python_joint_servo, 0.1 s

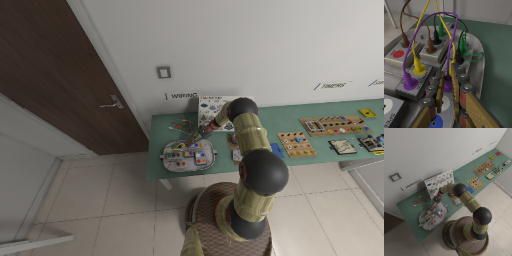R joints 2 27 57 69 54 72 24, 487 197 65, -34 78 -53, 91 40 1, 11. Torso joints 274. Base. Camera 44 188 934, 56 -2 -83, -3 -100 0
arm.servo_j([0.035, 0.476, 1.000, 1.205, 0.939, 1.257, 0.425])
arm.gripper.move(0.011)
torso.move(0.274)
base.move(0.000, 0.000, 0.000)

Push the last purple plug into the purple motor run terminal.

arm.servo_j([0.030, 0.461, 1.003, 1.217, 0.938, 1.235, 0.428])
arm.gripper.move(0.006)
